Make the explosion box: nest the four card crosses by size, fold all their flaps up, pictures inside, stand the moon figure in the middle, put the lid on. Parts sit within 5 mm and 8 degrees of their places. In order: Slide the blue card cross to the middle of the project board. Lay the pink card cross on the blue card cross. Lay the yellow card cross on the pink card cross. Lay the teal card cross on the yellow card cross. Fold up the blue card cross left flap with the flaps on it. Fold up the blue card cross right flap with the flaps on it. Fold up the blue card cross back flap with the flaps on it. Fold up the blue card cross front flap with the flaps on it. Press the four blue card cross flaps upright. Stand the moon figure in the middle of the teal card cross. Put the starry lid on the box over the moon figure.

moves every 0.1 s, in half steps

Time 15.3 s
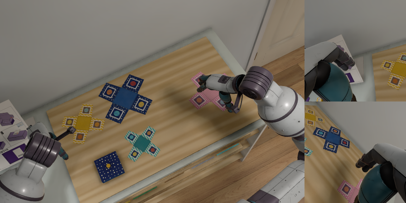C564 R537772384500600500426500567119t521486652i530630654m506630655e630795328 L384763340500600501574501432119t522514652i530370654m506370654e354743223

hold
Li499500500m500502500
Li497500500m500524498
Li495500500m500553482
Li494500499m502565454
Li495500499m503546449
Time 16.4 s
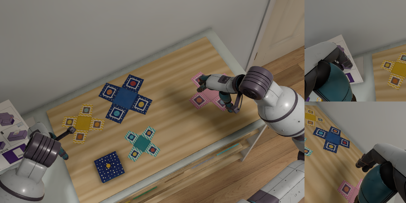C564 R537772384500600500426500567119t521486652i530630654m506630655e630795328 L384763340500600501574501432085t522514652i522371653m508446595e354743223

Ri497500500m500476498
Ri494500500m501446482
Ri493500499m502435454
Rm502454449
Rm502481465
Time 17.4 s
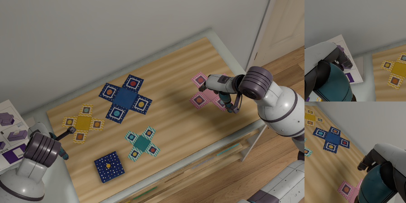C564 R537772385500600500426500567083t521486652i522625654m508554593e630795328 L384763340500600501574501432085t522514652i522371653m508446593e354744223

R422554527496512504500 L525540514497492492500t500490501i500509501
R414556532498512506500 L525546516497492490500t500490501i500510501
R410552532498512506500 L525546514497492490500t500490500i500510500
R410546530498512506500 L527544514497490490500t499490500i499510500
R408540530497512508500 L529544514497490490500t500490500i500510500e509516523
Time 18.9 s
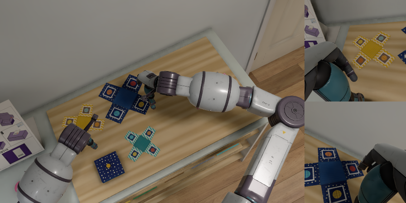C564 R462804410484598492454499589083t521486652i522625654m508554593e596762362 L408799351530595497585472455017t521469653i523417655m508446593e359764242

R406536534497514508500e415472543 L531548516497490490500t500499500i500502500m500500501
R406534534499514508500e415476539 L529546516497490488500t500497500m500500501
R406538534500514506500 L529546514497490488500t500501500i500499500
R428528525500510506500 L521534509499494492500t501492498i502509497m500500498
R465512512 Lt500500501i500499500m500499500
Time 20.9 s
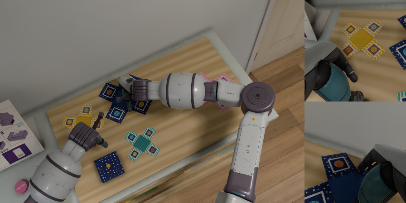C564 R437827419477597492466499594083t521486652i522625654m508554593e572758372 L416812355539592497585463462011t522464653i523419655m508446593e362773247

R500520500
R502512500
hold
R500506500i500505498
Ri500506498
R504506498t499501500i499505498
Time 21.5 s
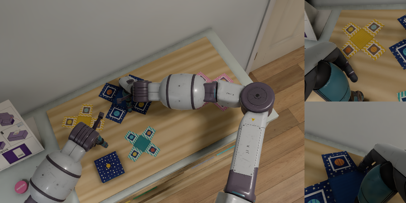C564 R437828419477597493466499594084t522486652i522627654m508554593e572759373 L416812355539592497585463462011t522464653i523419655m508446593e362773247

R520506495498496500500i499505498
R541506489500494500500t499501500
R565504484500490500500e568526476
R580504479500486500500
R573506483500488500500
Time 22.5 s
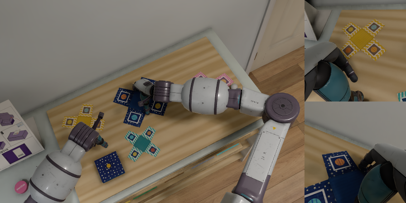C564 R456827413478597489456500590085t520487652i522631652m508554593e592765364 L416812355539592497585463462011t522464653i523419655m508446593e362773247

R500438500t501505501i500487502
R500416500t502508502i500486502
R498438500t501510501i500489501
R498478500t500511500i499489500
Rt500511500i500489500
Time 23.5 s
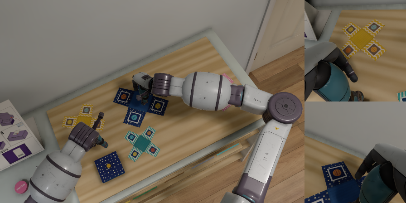C564 R456813413478597490456500590040t521514653i521595655m508554593e593762364 L416812355539592497585463462011t522464653i523419655m508446593e362773247

Rt500510500i501489500
Rt500510500i500495500
Rt500510500i500495500
Rt500510500i500496500
Rt501503499i501494499m500500499
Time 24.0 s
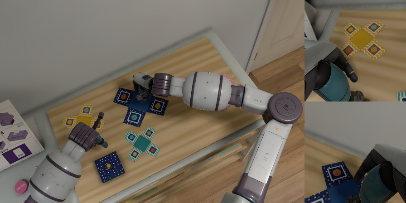C564 R457813413478597490456500590017t521531654i523582655m508554593e593763364 L416812355539592497585463462011t522464653i523419655m508446593e362773247

Rt501512497i502485496m500500497
Rt500502500i500501500m500500501 B500499497
Rt500503500i500499500m500500501 B501497487
R502500500t500509498i501493498m500500497 B502495472
Rt500499501i500503501m500500501 B504492458
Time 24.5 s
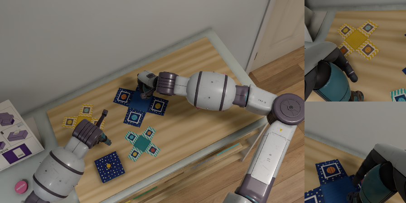C564 R465813416478597491459500591004t522539652i524574653m509554591e599762362 L421812359539592496583463459011t522464653i523419655m508446593e364773254

Ri499507502m500500501 B505489446
B505486436
B505485429
B506485426
B506485425
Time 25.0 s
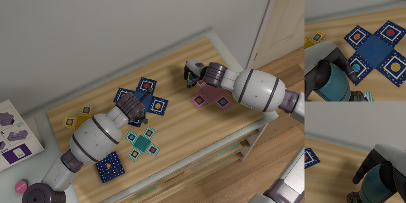C564 R520813429476597496482500598011t522536654i523580655m509554593e637763345 L464812384537592486571463441011t522464653i523419655m508446593e384773295

B505485428
B505486433
B505488442
B504490452
B502493465
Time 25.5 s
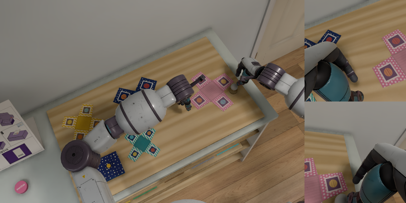C564 R575813429475597502505500600011t522536654i523580655m509554593e669763320 L511812398532592478556463426011t522464653i523419655m508446593e411773330

B501496480
hold
hold
hold
hold
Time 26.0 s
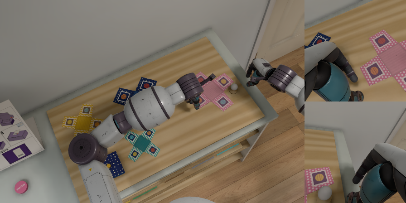C564 R582813428476597502508500600011t522536654i523580655m509554593e674763315 L517812399532592477553463424011t522464653i523419655m508446593e416773334

hold
hold
hold
hold
R493500510494488496500
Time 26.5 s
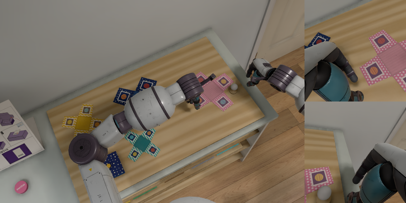C564 R583813428476597502508500600011t522536654i523580655m509554593e674763315 L517812399532592477553463424011t522464653i523419655m508446593e416773334

R487500517488474493500
R482500523487468491500
R482502523487470491500 L498500502
R483500521487470491500
R483498521487470491500
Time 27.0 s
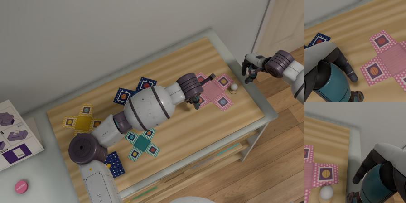C564 R579813432485598486482511598011t522536654i523580655m509554593e666757325 L517812399532592477553463424011t522464653i523419655m508446593e416773334

R483498521489468491500
R483500521489468491500
R483498521487470491500 L498500500
R481496521487470489500e453488549
R481494521487470489500 L498498500
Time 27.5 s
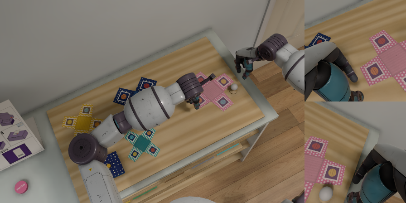C564 R575813437497596473459524588011t522536654i523580655m509554593e655752338 L517811399532592477553463424011t522464653i523419655m508446593e416772334

R481494519487470491500
R481494519487470491500
R483496519489470491500 L500500500500498500500
R487498511492480493500
R496500504
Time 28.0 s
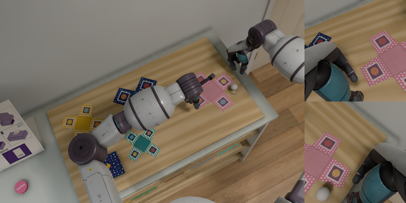C564 R570811441514592464439537570011t522536654i523580655m509554593e642749349 L517811399532592478554463424011t522464653i523419655m508446593e416772334

hold
hold
hold
hold
L500500500
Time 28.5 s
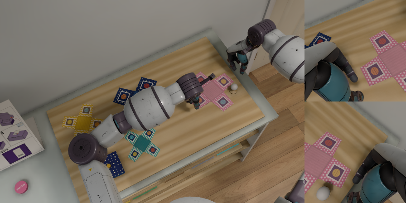C564 R570811441514592463439537570011t522536654i523580655m509554593e642749349 L517811399532592478554463424011t522464653i523419655m508446593e416772334

hold
hold
R494528500507492492500 L505524508493508508500
R488556499511486487500 L509548515489516513500
R488564501509488491500 L509558515491512511500
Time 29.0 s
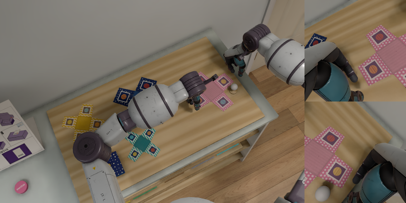C564 R569819441522592469437538568011t522536654i523580655m509554593e641749350 L518818401525592471551462423011t522464653i523419655m508446593e420773336

R494552500504496496500 L505550508
R498536498 L504536502
R498522496 L502522498
R500510498 L500512500
hold
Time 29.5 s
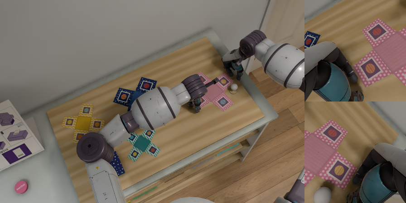C564 R568825441523593470437537568010t522536654i523579655m509554593e641751351 L518825401524593471551463423011t522464653i523419655m508446593e421778337

Ri500502500
Ri499503501 L500500500
Ri499504501
Ri499505501
hold
Ri499505501 L502500500
Ri499506501
hold
L500500502
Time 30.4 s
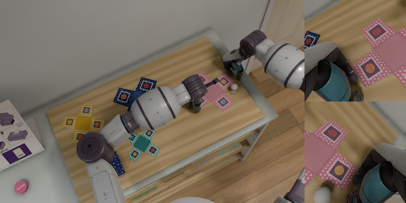C564 R569825441522593470437537568010t522536654i523579654m509554593e641752350 L519825401524593471551463423011t522464653i523419655m508446593e421778337

Ri499507501 Le498492500
hold
hold
R496504498 L504500504
R492504495i499507502 L507500509
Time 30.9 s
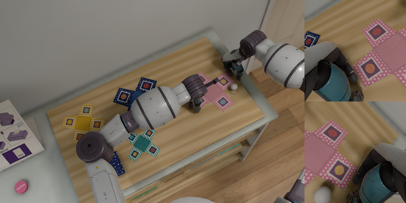C564 R568825441522593470437537568011t522536654i523580654m509554593e641752350 L519824401524593471551463423011t522464653i523419655m508446593e422777337

R490504493 L509502509
R491504491 L509502509
R492506493
hold
hold
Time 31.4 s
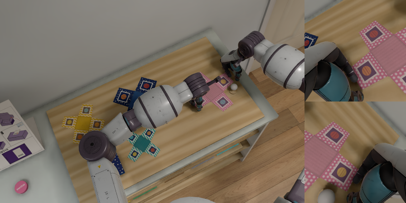C564 R567824440523593471437537568012t522536654i523581655m509554593e641751350 L520825403524593471551463423011t522464653i523419655m508446593e424777338

hold
R496506496 L502500502
L504500504
R496508496i499505500 L504500504
hold
hold
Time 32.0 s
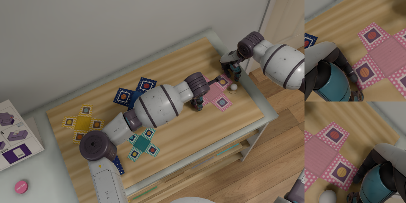C564 R566825439522593471437537568012t522536654i523581655m509554593e641751350 L521824403524593471551463423011t522464653i523419655m508446593e424777338

R500506500i499504501
hold
R498506498 L502502502
R496506496 L504502504
hold
L502500502
hold
Ri499504501
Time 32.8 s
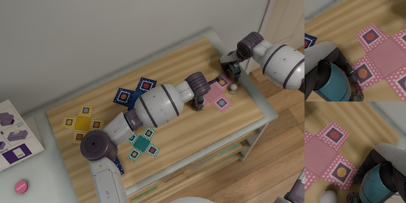C564 R565825439522593471437537568012t522536654i523581655m509554593e641751350 L522824404524593471551463423011t522464653i523419655m508446593e425777338

R502506500 L498500500
R511502509 L489498491
R521498517e500508502 L479492485
R523482518i500503500e500506502 L479478485
R515464511i500501500 L485462489
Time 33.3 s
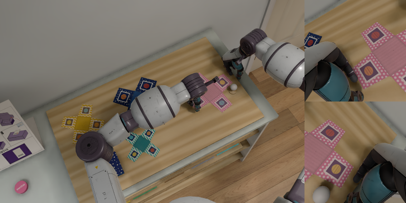C564 R569822442523593470437537568013t522536654i523584655m509554593e641752350 L518821401524593471551463423011t522464653i523419655m508446593e421776337

R508436505i500498500 L492440493e492456497
R502424500i500497500 L498426498500502500500e498424498
R500448500i500497499 L500446500e502436498
R500482500
R500502502
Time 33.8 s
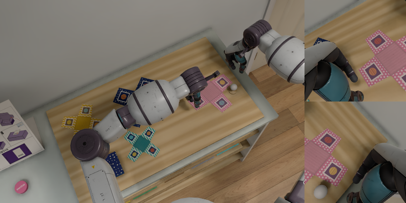C564 R570810441523593470437537568011t522536654i523581655m509554593e641747350 L517810400524593471550463422011t522464653i523419655m508446593e420764336

hold
L500500500
hold
hold
R500498500 L500498498
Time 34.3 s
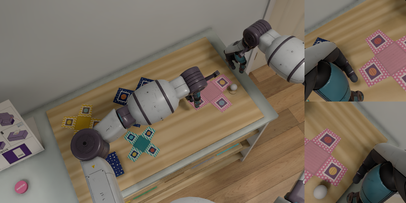C564 R569810442523593470437537568011t522536654i523581655m509554593e641747350 L517810400524593471550463422011t522464653i523419655m508446593e420764336

hold
hold
hold
R492532493 L494534498
R487562487 L488568497500498500500
R489570489 L492574499
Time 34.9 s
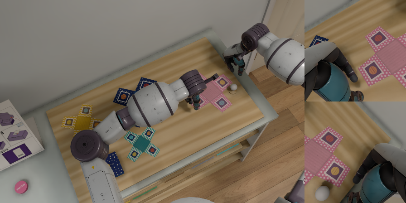C564 R569814441523593470437537568011t522536654i523581655m509554593e641749350 L517814400523593471551463422011t522464653i523419655m508446593e419768336

R492554495 L500554502e498524500
R496534498 L504536500e500512500
R498522496 L502524498
R500510498 L500512500
R500506500
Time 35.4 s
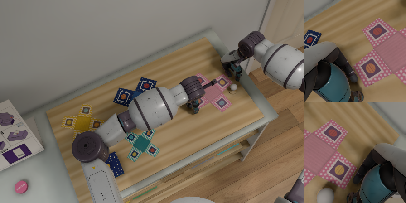C564 R567825440523593470437537568011t522536654i523580654m509554593e641752350 L516825400524593471551463423011t522464653i523420655m508446593e418772335

hold
hold
R496504496i500502501 L504502504
R492502493i500503501 L508502507
R490502493 L509502509
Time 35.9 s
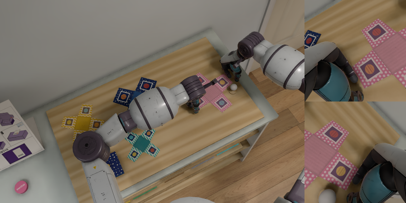C564 R566825439522593470437537568011t522536654i524579654m509554593e641752350 L517825401524593471551463423011t522464653i523421655m508446593e419772336

R490502493i499504501 L509502509i500497501
hold
Ri499504501
Ri499504501 Li500496501
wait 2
R494500498 L504498504
R494494498 L502492504i500496500
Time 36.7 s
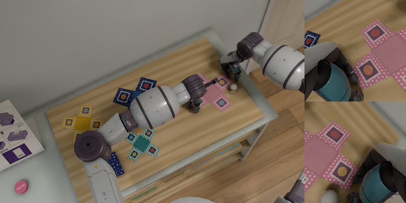C564 R565824438523593471437537568012t522536654i523581655m509554593e641751350 L518825401524593471552463423011t522464653i523420655m508446593e421772336

R492484497 L504484504
R494478498 L506478502i500498500
R494482496 L506482500
Ri500499499 Li500501500
hold
